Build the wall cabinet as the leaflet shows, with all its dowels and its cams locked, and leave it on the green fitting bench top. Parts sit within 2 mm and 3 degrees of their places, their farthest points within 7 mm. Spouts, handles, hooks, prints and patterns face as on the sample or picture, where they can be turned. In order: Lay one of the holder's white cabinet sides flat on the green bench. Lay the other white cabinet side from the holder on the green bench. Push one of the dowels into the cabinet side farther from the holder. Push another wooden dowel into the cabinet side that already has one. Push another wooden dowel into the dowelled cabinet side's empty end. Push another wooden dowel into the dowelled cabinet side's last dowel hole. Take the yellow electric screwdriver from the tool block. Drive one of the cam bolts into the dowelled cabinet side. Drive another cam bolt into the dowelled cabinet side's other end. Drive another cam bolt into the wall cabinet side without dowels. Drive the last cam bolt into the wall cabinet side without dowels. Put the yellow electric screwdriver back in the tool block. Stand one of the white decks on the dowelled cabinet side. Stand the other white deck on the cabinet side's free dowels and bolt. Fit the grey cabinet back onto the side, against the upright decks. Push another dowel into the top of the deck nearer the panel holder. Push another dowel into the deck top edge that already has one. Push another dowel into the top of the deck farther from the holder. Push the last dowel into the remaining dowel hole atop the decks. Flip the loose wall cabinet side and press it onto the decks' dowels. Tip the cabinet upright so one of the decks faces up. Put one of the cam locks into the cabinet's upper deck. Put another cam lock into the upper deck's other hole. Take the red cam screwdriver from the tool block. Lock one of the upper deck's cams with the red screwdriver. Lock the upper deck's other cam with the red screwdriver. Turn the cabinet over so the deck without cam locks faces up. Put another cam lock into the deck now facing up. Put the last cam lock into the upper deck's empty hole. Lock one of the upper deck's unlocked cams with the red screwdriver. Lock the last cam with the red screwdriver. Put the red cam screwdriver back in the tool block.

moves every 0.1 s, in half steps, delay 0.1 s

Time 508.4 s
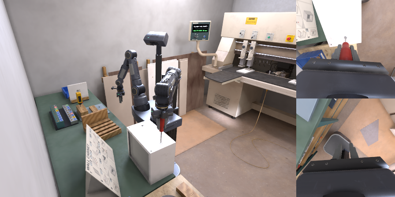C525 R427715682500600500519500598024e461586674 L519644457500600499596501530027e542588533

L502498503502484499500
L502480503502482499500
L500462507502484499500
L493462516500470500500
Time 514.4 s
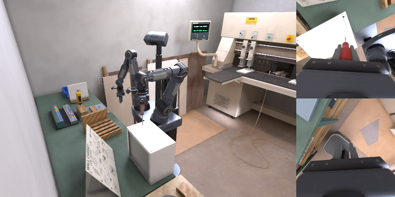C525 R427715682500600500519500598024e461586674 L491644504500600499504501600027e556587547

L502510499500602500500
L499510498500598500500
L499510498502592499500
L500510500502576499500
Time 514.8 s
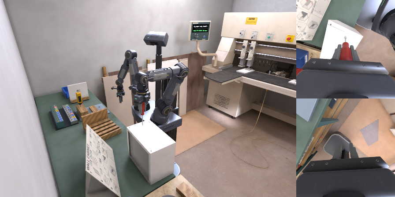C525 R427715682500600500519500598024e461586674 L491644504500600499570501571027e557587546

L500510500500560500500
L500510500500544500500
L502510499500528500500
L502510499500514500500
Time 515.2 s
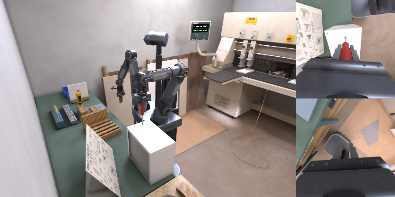C525 R427715682500600500519500598024e461586674 L490644503500600499594500534027e556587546

hold
L500510500500506500500
hold
hold
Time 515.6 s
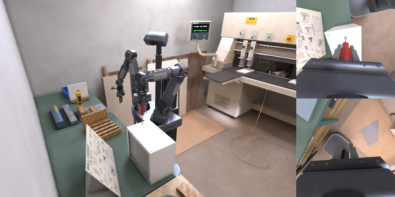C525 R427715682500600500519500598024e461586674 L490644503500600500596501529027e556587546

hold
L503510501500502500500
L503510501500506500500
L500510500500516500500
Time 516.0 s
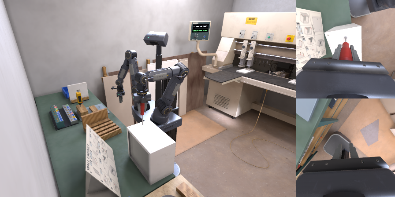C525 R427715682500600500519500598024e461586674 L490644503500600499596501529027e557587546

L500510500502520499500
hold
hold
hold
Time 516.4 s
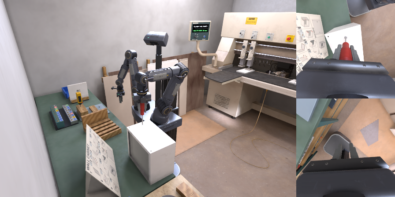C525 R427715682500600500519500598024e461586674 L490644503499600500598501521027e556587546

L501512502500504500500
hold
L501510502500500500500
L502508499500496500500
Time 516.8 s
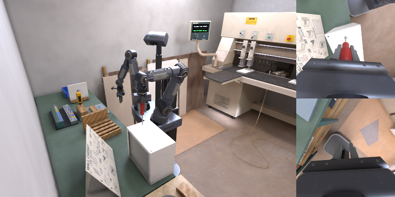C525 R427715682500600500519500598024e461586674 L490644503499600499598501521027e557587546

L502506499502494499500
L500504500502492499500
L501496502500492500500
L501486502500494500500
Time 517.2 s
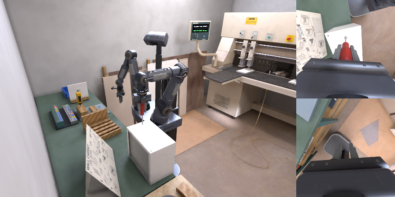C525 R427715682500600500519500598024e461586674 L490644503500600500596500527027e556587546

L503464501
L501444502
L502440503
L501454502
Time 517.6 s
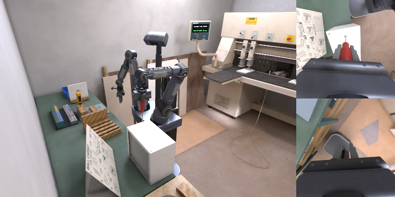C525 R427715682500600500519500598024e461586674 L490637503499600500596501529027e556587546

L503472501
hold
hold
hold
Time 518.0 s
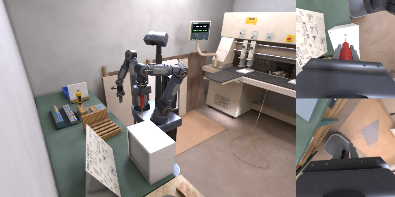C525 R427715682500600500519500598024e461586674 L491630503500600500596500529027e555587545

hold
hold
hold
L500500500
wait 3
B499501500
B497504500
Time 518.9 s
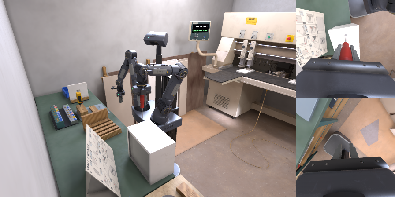C525 R427715682500600500519500598024e461586674 L490631503500600500596500529027e555587545

B493510500
B488517500
B484523500
B480528500
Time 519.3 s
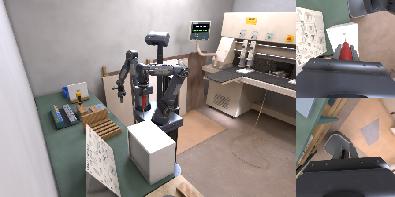C525 R431715681500600500519500598024e466586672 L494630502500600500596500529027e560587543

B476534500
B472538501
B469543501
B467547500
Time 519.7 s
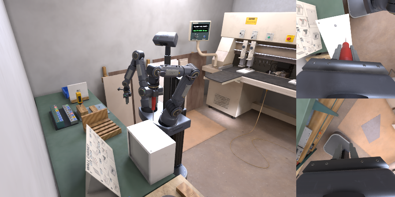C525 R448715674500600500519500598024e482586666 L511630496500600500596500529027e576587537

B464551500
B461554501
B460555501
B459558500
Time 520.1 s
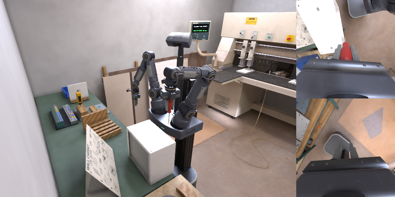C525 R473715665500600500519500598024e506586656 L536631486500600500596500530027e601587528

B459558500
B457559501
B458558501
B458558500
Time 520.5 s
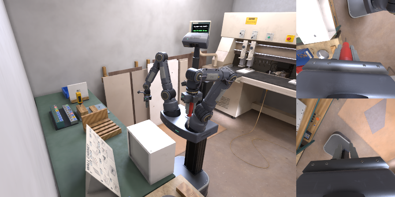C525 R501715654500600500519500598024e535586645 L565631475500600500595500530027e630587517

B461555500
B461554500
B464551501
B467547501
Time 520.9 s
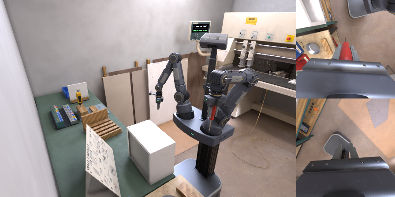C525 R530715643500600500519500598024e564586635 L594631464500600500595500530027e658587507

B469543500
B472538500
B476534500
B479529500
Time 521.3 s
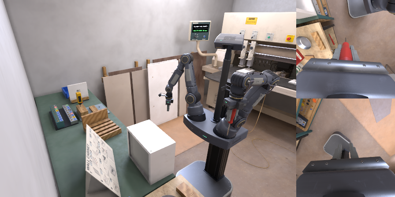C525 R550715635500600500519500598024e585586627 L614631457499600500595501530027e680587499

B483524500
B488517501
B492511501
B496505500
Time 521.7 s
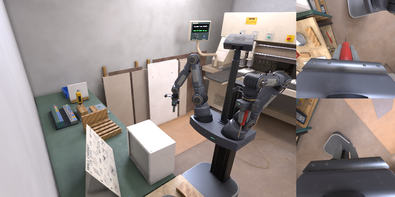C525 R564715630500600500519500598024e597586622 L629631452499600500595501530027e692587494

hold
hold
hold
hold
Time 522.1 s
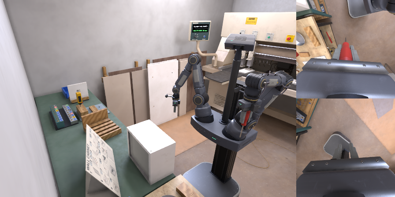C525 R565715630500600500519500598024e599586621 L630631451500600500595500530027e694587494

L508502497500490500500
L511506495500478500500
L519510493500464500500
L526514489500452500500
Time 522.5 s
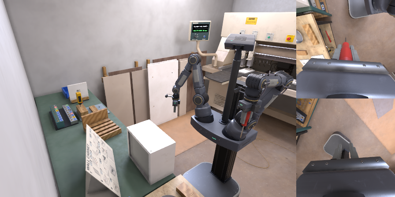C525 R565715630500600500519500598024e599586621 L631631451500600500593500537027e694587494

L529516486500444500500
L531518485500440500500
L529518486500440500500
L531520485500438500500
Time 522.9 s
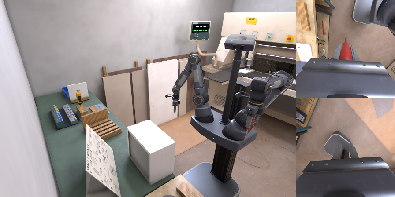C525 R565715630500600500519500598024e599586621 L636635448500600500571500570027e697587496

L529518486500440500500
L529518486500440500500
L531518485500438500500
L531518485500438500500
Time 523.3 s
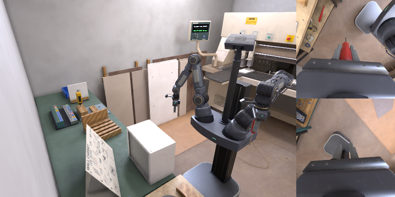C525 R565715630500600500519500598024e599586621 L642639445500600500532500595027e699587499

L529518486500440500500
L531518485499440498500
L531518485499438498500
L529518486500440500500
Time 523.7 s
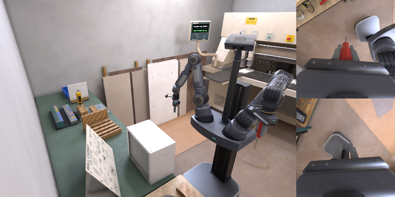C525 R565715630500600500519500598024e599586621 L648643442500600500492500600027e700587501

L529518486500438500500
L531518485500438500500
L531520485500438500500
L531520485500438500500
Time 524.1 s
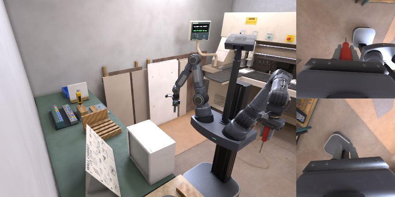C525 R565715630500600500519500598024e599586621 L655648438500600500444500583027e699587502

L531518485500440500500
L529516486500442500500
L528516487498444501500
L525516487498448501500
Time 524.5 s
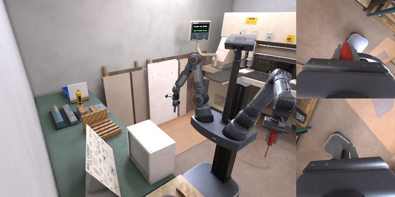C525 R565715630500600500519500598024e599586621 L662652435500600500413500550027e698586503

L518512491500460500500
L513508494500472500500
L508502497500486500500
hold
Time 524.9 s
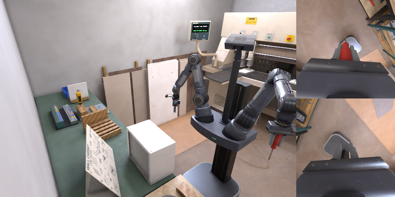C525 R565715630500600500519500598024e599586621 L666655433500600500402500521027e697586504

hold
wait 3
L498498501
hold
hold
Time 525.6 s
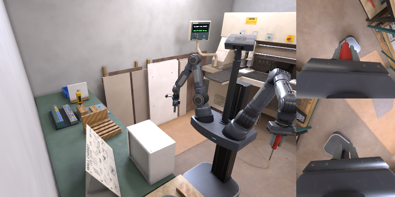C525 R565715630500600500519500598024e599586621 L666655432500600500402500519027e697586504

hold
R500500500
R492502495499500503500
R481506488498500508500
R468510480497500514500
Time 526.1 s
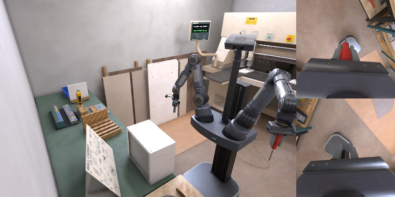C525 R564715629498600500518501598024e599586622 L666655432500600500402500519027e697586503

R458512470494500518500
R445514457492500521500
R434514444488500526500
R426512431486502530500
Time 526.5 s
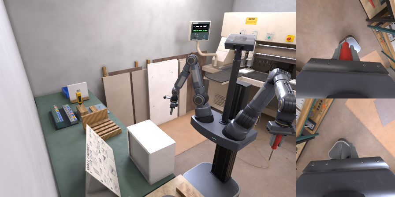C525 R554718621484599495518508598024e595588624 L666655432500600500402500519027e697586504

R423506418481504533500
R423498404476504536500
R427490395469506538500e449530520
R431480383464508537500
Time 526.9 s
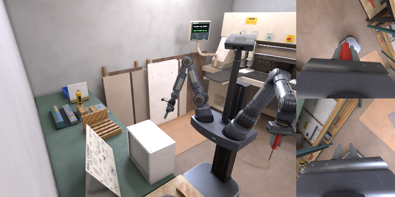C525 R537719603460590482517527595024e586592628 L666655432500600500402500519027e697586504

R439468376458508535500
R451456377456510535500e441538508
R461444378449510532500e442540501
R473436385445510529500e440542498
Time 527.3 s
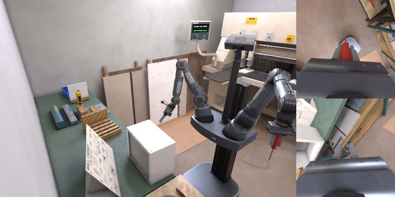C525 R525711577438568461512557581024e574600631 L666655432500600500402500519027e697586504

R484430395443512526500e439544493
R493428410444512521500e443544488
R500430425447510517500e449540487
R506432437449510513500e453540485
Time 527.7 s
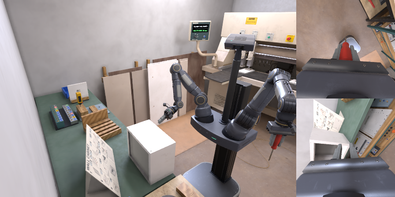C525 R521697555425537446506586551024e561608629 L666655432500600500402500519027e697586504

R511436450453508511500e459538483
R513442464456508509500e463534483
R514450473461506506500e468530482
R512458481467506504500e473526484
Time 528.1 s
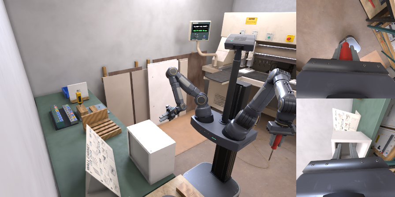C525 R523684545419512442502598518024e553615625 L666655432500600500402500519027e697586504

R510468489476504503500e482522486
R507478493482504502500e485516491
R507486496488502500500e490510492
R504494500
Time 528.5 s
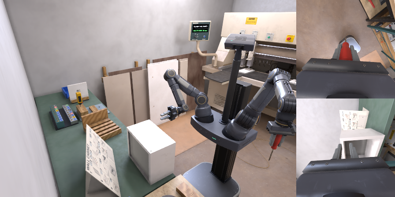C525 R525678542417501444500600501024e548620622 L666655432500600500402500519027e697586504

R503498501498500501500
R501498502
hold
R501498502500500500522
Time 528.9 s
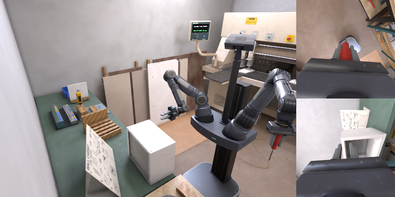C525 R525677542417500444500600500024e548620622 L666655432500600500402500519027e697586503

R503498486
R505496466
R507492439501502502500
R510488418501504502500
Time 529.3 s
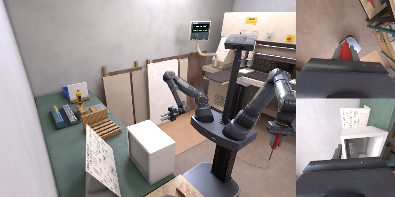C525 R525677537417500444500600500029e546621619 L666655432500600500402500519027e697586504

R512488405
R511488401500502500500
R513488400500504500500
R513486400
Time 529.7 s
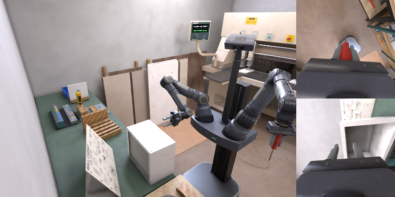C525 R527675516416500446500600500046e540626600 L666655432500600500402500519027e697586504

R502488405500502500500
R488490413
R470492429
R455494448
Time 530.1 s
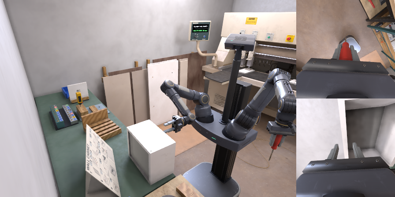C525 R526673496415500448500600501046e539630582 L666655432500600500402500519027e697586504

R444498460e495516496
R444500467500500500500
R449498475
R463498483498500501460
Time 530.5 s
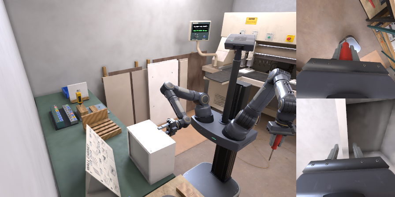C525 R514672486414500448500600501046e539633579 L666655432500600500402500519027e697586504

R479498492498500501460
R491498496500498500460
R497498502
R499500503500500500465
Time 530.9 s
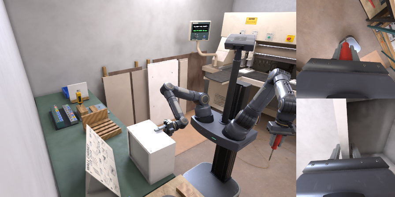C525 R510672484415500448500600500028e539634579 L666655432500600500402500519027e697586504

hold
hold
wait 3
R493490516493500497500
R485482528489500493500
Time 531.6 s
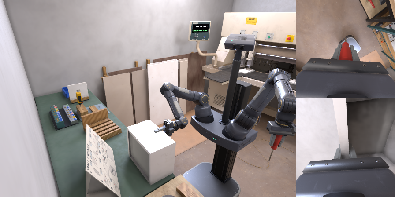C525 R510672484415500448500600500018e539634579 L666655432500600500402500519027e697586504

R471470549480502487500
R460462560472506485500
R452460570466508483500
R447462578465508482500
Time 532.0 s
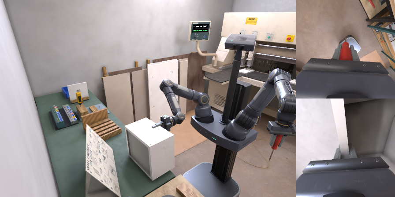C525 R506668492416502445509599488019e538631590 L666655432500600500402500519027e697586504

R443466583464508480500e501502589
R443474585462506481500
R442480588462506481500
R441488586464508480500
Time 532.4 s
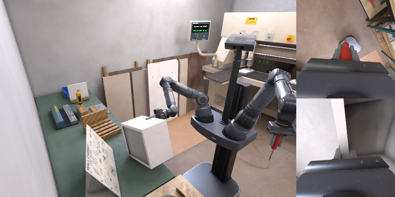C525 R496663508416501445524591466019e539630610 L666655432500600500402500519027e697586504

R444496587462508481500
R446504588462508481500
R449512588462506481500
R453520584462506481500
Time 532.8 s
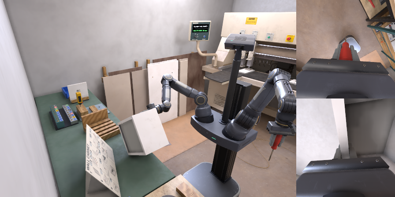C525 R486662524416502446535578448019e543633628 L666655432500600500402500519027e697586504

R455528580461504479500
R459536578462502481500
R461542574464502480500e518592567
R464548570463502478500e520600558
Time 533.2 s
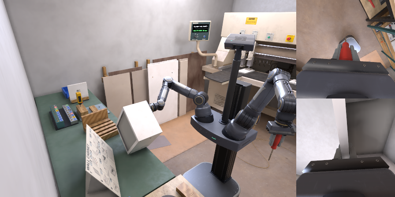C525 R474668543415500447544555429018e547644643 L665655433500600500402500519027e697586503

R465554564463502478500
R469558557466502479500
R473562552467502478500
R478564544468502480500
